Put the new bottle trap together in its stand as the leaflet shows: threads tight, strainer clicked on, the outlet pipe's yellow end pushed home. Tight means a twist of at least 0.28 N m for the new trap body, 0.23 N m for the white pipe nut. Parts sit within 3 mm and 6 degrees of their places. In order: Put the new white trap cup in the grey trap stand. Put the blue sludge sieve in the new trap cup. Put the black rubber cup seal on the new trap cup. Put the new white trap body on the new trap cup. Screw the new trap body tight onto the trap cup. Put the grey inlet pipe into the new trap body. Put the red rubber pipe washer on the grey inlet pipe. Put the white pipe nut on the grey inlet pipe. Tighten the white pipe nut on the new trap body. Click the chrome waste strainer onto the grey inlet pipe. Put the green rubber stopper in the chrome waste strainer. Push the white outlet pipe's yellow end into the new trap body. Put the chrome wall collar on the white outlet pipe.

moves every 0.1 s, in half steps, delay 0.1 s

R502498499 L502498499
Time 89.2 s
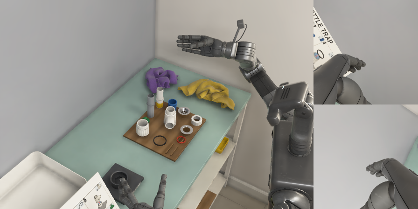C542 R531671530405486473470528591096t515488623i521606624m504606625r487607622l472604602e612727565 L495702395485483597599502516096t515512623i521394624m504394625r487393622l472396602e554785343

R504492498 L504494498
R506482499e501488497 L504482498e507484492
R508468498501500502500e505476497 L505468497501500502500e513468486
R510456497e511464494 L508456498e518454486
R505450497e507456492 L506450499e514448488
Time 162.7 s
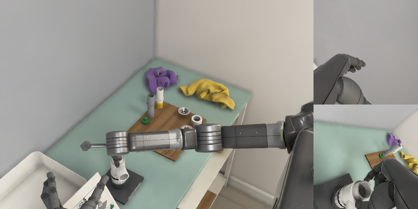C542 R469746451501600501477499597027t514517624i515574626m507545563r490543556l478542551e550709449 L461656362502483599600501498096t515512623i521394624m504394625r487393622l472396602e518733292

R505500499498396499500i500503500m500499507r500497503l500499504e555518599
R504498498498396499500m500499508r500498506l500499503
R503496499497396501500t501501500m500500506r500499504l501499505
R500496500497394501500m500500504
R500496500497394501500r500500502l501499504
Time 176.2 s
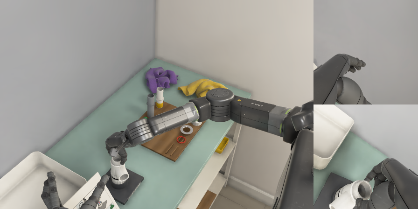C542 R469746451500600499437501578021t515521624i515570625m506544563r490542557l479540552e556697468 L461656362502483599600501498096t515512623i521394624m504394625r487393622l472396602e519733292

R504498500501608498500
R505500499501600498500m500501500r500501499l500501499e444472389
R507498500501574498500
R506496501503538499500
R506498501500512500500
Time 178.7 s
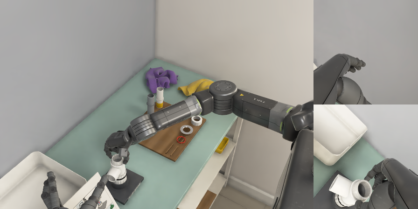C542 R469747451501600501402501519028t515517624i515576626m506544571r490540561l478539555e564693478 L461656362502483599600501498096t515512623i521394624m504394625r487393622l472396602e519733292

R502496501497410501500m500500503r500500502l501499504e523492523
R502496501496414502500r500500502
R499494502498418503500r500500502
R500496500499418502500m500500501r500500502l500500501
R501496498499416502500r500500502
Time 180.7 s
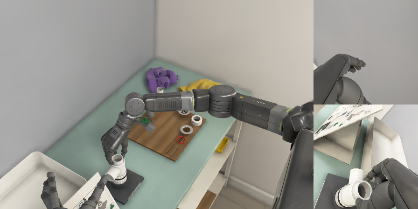C542 R469747451501600500415501447021t514521624i515570625m507543571r490540563l479540557e564695477 L461656362502483599600501498096t515512623i521394624m504394625r487393622l472396602e519733292

R503498502499582502500i501486497m500500497r500500497l500500498
R503498499500582500500m500500497r500500497l500500498
R502498501500584500500
R502498501500588500500m500500497r500501497l500501498
R502498501500594500500
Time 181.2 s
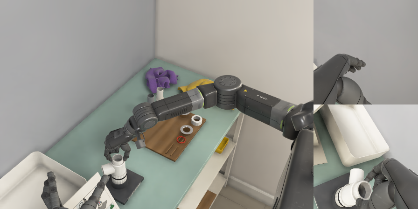C542 R469747451500600500401500517020t514521624i514570625m507543566r490541558l479541553e566691481 L461656362502483599600501498096t515512623i521394624m504394625r487393622l472396602e519733292

R502498501500602500500m500500497r500501498l500501498
R502498501500612500500
R502498501500616500500m500501498r500501499l500501498
R504498500500620500500
R504498500501612498500e438502394
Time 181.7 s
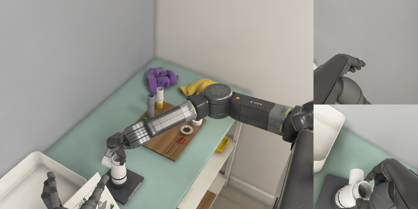C542 R469747451499600499449500586021t514521624i514570625m507544563r490542557l478542551e554692465 L461656362502483599600501498096t515512623i521394624m504394625r487393622l472396602e519733292

R504498500501604498500m500501499r499501499
R504498500501582498500
R507498500501548498500
hold
hold
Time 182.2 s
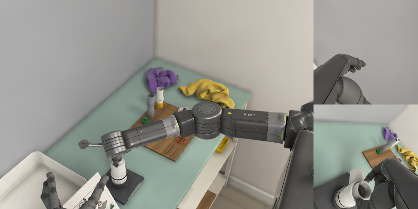C542 R469747451500600500504500600021t514521624i514570625m507545562r490543556l478542551e545692447 L461656361502483599600501498096t515512623i521394624m504394625r487393622l472396602e518733292

R504498500500500500500
Rt503512498i502488498
R503498499t501505499i501495499
Rt500499500i500501500
R502498501500496500500
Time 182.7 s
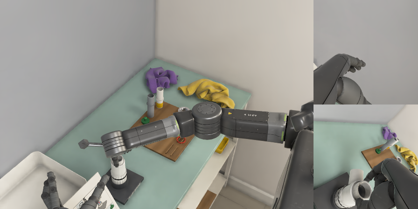C542 R469747451500600500504500600023t515520624i515571626m507545562r490543556l478542551e545692447 L461656362502483599600501498096t515512623i521394624m504394625r487393622l472396602e518733292

R503498502500492500500t500498500i500501500
R503498502500464500500t500498500i500502500
R503498502499432502500t500496500i500504500e532496585
R503498502499408502500
R503498502498402499500t500499500i500503500m500499505r500498503l500499501
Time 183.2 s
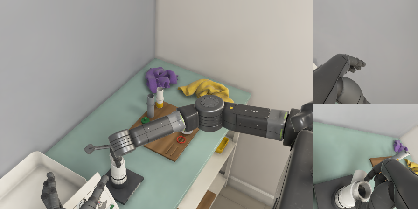C542 R469747451500600500464500593029t514516624i515575626m507545562r490543556l478542551e551692461 L461656362502483599600501498096t515512623i521394624m504394625r487393622l472396602e518733292

R503496499498398499500m500499506r500498506l501498505
R501496498499398502500m500500506r500498506l500498504e553496574
R501496498499398502500m500500506r500500503l501499506
R500496500497398501500m500500505r500500502
R502498501497402501500m500499504r500500502l501500503e535500538
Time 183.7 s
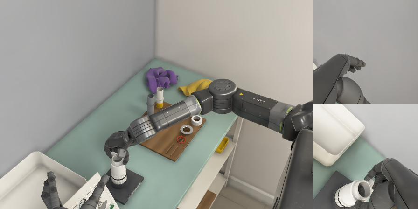C542 R469747451501600501405501531029t514516624i515577626m507544572r490540563l479539558e563692478 L461656362502483599600501498096t515512623i521394624m504394625r487393622l472396602e519733292

R502496501499412502500r500500502e520490524
R502496501499416502500r500500502l500500501
R500494500497420501500r500500502
R500496500496422502500
R500496500497420501500
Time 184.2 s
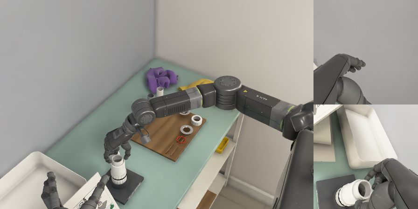C542 R469747451501600501408501460029t514516624i515577626m507543574r490540566l478539559e566693480 L461656362502483599600501498096t515512623i521394624m504394625r487393622l472396602e518733292

R502498501499414502500
R503498499499424502500
R504498498499454502500
hold
hold
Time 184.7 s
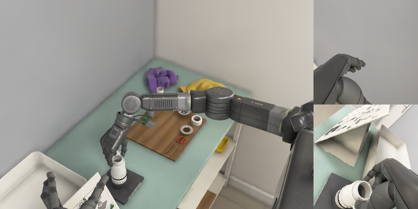C542 R469747450500600500438500421029t514516624i515577626m507543574r490540566l478540559e559696472 L461656362502483599600501498096t515512623i521394624m504394625r487393622l472396602e518733292

hold
hold
hold
R502498501
R501498503
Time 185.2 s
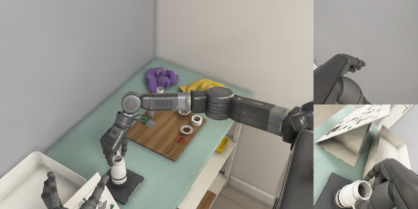C542 R469747450500600500438500421029t514516624i515577626m507543574r490540566l478540559e559696472 L461656362502483599600501498096t515512623i521394624m504394625r487393622l472396602e518733292

hold
hold
hold
R504498500t500505500i500495500
R505498499i500494500
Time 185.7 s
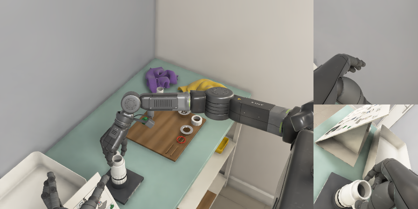C542 R469747451500600500438500421027t514517624i515576626m507543574r490540566l478540559e558695471 L461656362502483599600501498096t515512623i521394624m504394625r487393622l472396602e518733292

R504498500500502500500t500505500i500494500
R504498500500504500500t501500500i500494500
R503498502502508501500t501504500i501494499
R503498502502516501500t501510498i501490497m500500497r500500497l500500498
R502498504500540500500t502516497i502487497l501500497e525492532
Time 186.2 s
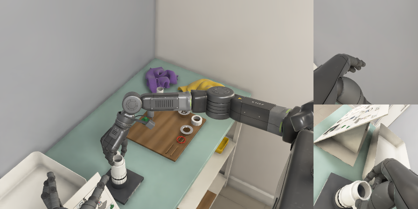C542 R469747451500600501431501427022t514520624i515570625m507543572r490540564l478540558e560696473 L461656362502483599600501498096t515512623i521394624m504394625r487393622l472396602e518733292

R503498502500564500500m500500497r500500497
R503498502500578500500t503516497i502486497m500500497r500500497l501501498
R503498499499580502500t503515497m500500497l501500498
R503498499499580502500t503512498i501488497m500500497r500500497l500500498e512484514
R502498501500580500500t502508499i500492499m500500497l500500498
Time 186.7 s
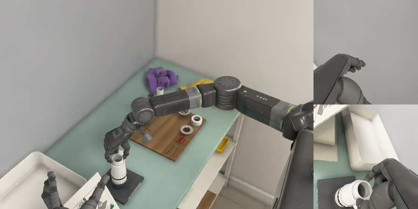C542 R469747451500600501403500477021t514521624i515570625m507543568r490540561l479540555e567691482 L461656362502483599600502498096t515512623i521394624m504394625r487393622l472396602e519733292

R502498501500586500500t502506499i500494499m500500497r500501497l500500498
R502498501500592500500t502508499i500492499m500501498l500501498
R502500501500600500500t503510499i501490498m500501498
R502498501500610500500t503511498i502489497r500501499l500501499e449500441
R502498501500616500500t503513497i502488497m500501498r500501499l500501499
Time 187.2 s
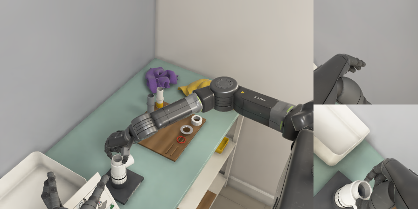C542 R469747451500600500417500556022t514521624i515570625m507544564r490541558l478541552e560690474 L461656362502483599600501498096t515512623i521394624m504394625r487393622l472396602e519733292

R503498502500618500500t502515497i501487497r500501499e434498408
R504498500501614498500i501486497r500501499
R504498500501606498500t503515497l500500499
R505498499501590498500r499501499
R507498500501556498500
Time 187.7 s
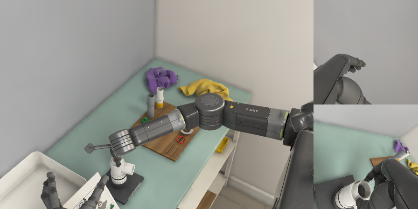C542 R469747451500600500495500600022t514521624i515570625m507545563r490543556l478542551e546691450 L461656362502483599600501498096t515512623i521394624m504394625r487393622l472396602e518733292

hold
R505498503500504500500t502513498i501488498
Rt502511498i501490498
Rt503513497i502488497
Rt501507499i501494499
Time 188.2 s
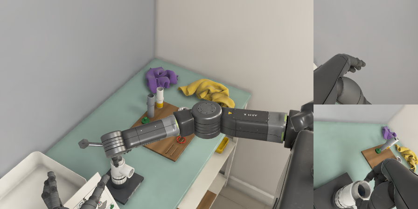C542 R469747451500600500504500600022t515521624i515570626m507545563r489543556l478542551e545691447 L461656362502483599600502498096t515512623i521394624m504394625r487393622l472396602e518733292

R503498499500498500500t499500500i499500500
R503498499500496500500t500499500i500501500
R504498500500494500500t500498500i500501500
R503498502500476500500i500502500
R503498502500442500500t500498500i500502500
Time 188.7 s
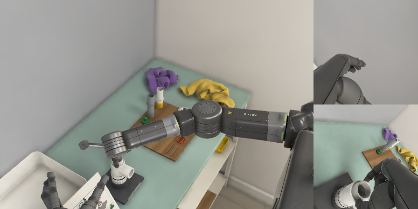C542 R469747451500600501497499600026t514518624i515573626m507545563r489543556l478542551e546691449 L461656362502483599600501498096t515512623i521394624m504394625r487393622l472396602e518733292

R502498504498414499500t500497500i500505500m500499504r500499504l501499503e542492596
R503498502497400501500m500498507
R502496501497398501500t501500500i500502500m500498507r501497504l501498506
R503498499499398502500m499500506r500499505l500499503e553496579
R501498498499398502500m499500505r500499505l500500503
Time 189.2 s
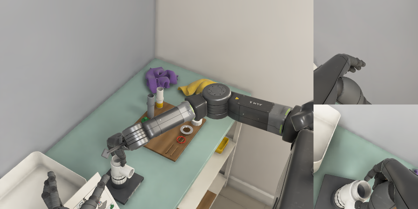C542 R469747451501600500425500566028t515516624i515577626m506543571r490540561l478540556e558690472 L461656362502483599600502498096t515512623i521394624m504394625r487393622l472396602e519733292

R501498498499398502500r500501503l500500502
R503498499497402501500m500500502r500500502e536498541
R502496501497410501500r500500502l500500501
R502494501499414502500l501500501e517500515
R502496501499418502500
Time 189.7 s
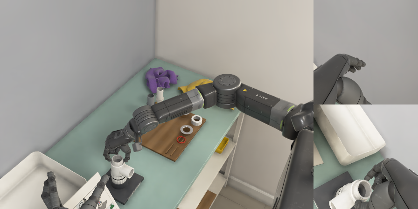C542 R469747451501600501401501490028t515517624i515577626m506543574r490540566l478540559e566690481 L461656362502483599600501498096t515512623i521394624m504394625r487393622l472396602e519733292

R500496500499420502500
R500498500497420501500l500499501
R501498498499418502500
R503498499499418502500
R503498499499444502500
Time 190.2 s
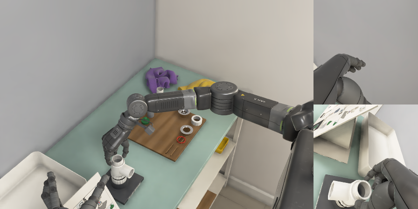C542 R469747451500600500431500428028t515517624i515577626m506543574r490540566l478539560e561695474 L461656362502483599600501498096t515512623i521394624m504394625r487393622l472396602e519733292

hold
hold
hold
hold
hold
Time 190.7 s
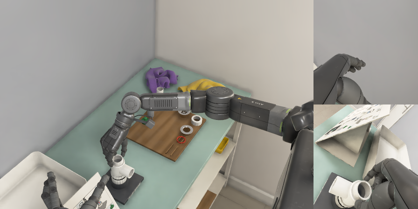C542 R469747451500600500438500421028t515517624i515577626m506543574r490540566l478539560e559695471 L461656362502483599600502498096t515512623i521394624m504394625r487393622l472396602e519733292

R503498499t500502500i500496500
Rt500505500i500493500
R504498500500502500500
R503498502500504500500t500504500i500493499
R503498502500508500500t500502500i500495499
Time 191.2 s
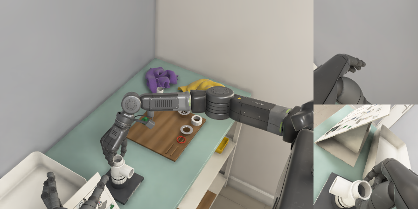C542 R469747450500600500437500422023t515520624i515572626m506543574r490540566l478539560e559695472 L461656362502483599600501498096t515512623i521394624m504394625r487393622l472396602e519733292

R502498501500516500500t501507499i501491498m500500498r500500498l501501499
R503498502500540500500t502514497i502486497m500500497r500500497l501500497e526490534
R503498502501564498500t502515497i502485497m500500497r500500497l501500497
R503498502500578500500t502516497m500500497r500500497l501500497
R502498501499580502500t502515497i501485496m500500497r500500497
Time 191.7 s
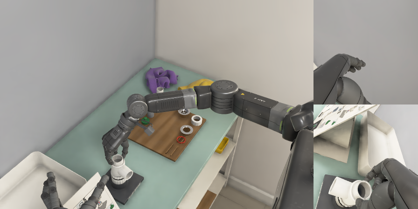C542 R469747451501600501412501452021t514521624i515570626m506543571r490540563l479539556e565692479 L461656362502483599600501498096t515512623i521394624m504394625r487393622l472396602e519733292

R503498502499580502500m500500497r500500497l500500498e511480516
R502498501500580500500i502485496m500500497r500500497l500500498
R503498499500584500500
R502498501500588500500m500500497r500501497l500501498
R502498501500596500500
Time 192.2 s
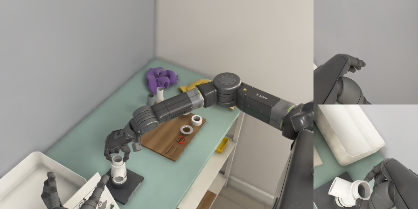C542 R469747451500600500404500529021t514521624i515570625m506543565r490540558l479540553e564688480 L461656362502483599600501498096t515512623i521394624m504394625r487393622l472396602e518733292

R502498501500606500500
R503498499500616500500t503515497m500501498r500501499l500501499e439502423
R503498502501618498500
R504498500501614498500
R504498500501604498500m500501499r499501499l500501499
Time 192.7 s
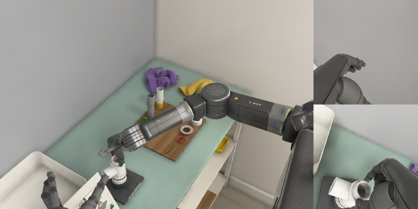C542 R469747451500600500461500592021t515521624i516570625m506544563r490542557l478541552e551689462 L461656362502483599600501498096t515512623i521394624m504394625r487393622l472396602e519733292

R504498500501592498500
R507498500501560498500
hold
R506498501
hold
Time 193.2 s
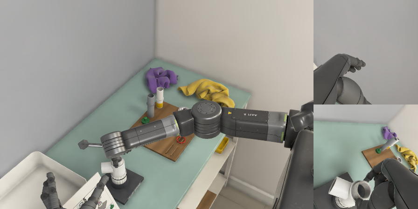C542 R469747451500600500504500600022t515521624i516570625m506545562r490542556l478542551e545691447 L461656362502483599600501498096t515512623i521394624m504394625r487393622l472396602e519733292

hold
Rt501509499i500492499
R503498499500498500500t500501500i500499500
R503498499500496500500t500499500i500501500
R503498502499488502500t500498500i500501500e503494518
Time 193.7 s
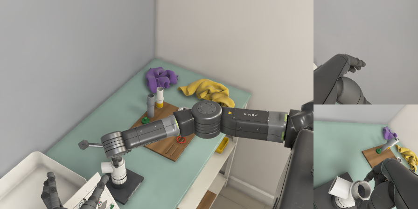C542 R469747451501600500502500600024t515519625i515572626m506545562r490542556l478542551e545691447 L461656362502483599600501498096t515512623i521394624m504394625r487393622l472396602e519733292

R503498502499458502500t500498500i500501500
R502498504500428500500t500497500i500502500
R503498502500406500500i500503500e544490597
R502498501498398499500i500504500m500499502r500499502l500499501
R503496499498394499500m500499507r500500504l501498503
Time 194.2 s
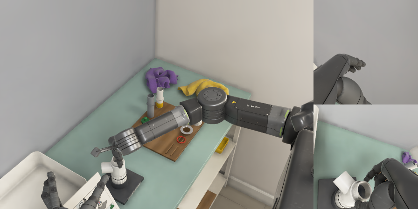C542 R469747451501600500445500583029t515516624i515575626m506545563r490542557l478542551e554688466 L461656362502483599600502498096t515512623i521394624m504394625r487393622l472396602e518733292

R503496499497394501500t500501500m500498507r500499503l501498506e555496575
R503498499499394502500m500499507r500499506l500500504
R502498501499394502500m500500505l500500502e543498549
R502498501497404501500r500499505l500500502e530494532
R501496503497414501500m500501502r500500502
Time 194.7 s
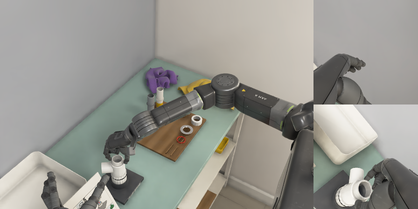C542 R469748451501600501400501508028t515517624i515577626m506543573r490540564l478540557e565687480 L461656362502483599600501498096t515512623i521394624m504394625r487393622l472396602e519733292

R500494500498428503500m500500501r500500502
R500498500498454503500l501500501
hold
hold
Rl500499501
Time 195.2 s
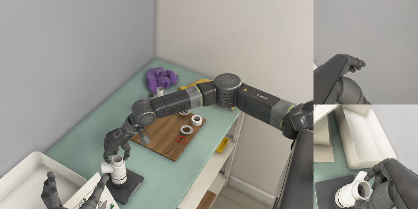C542 R469747451500600500403500474028t515517624i515577626m506543574r490540566l479540559e566689481 L461656362502483599600501498096t515512623i521394624m504394625r487393622l472396602e519733292

hold
hold
Rt500504500i500496500
R503498502500502500500t500505500i500494500
Rt500505500i500494500
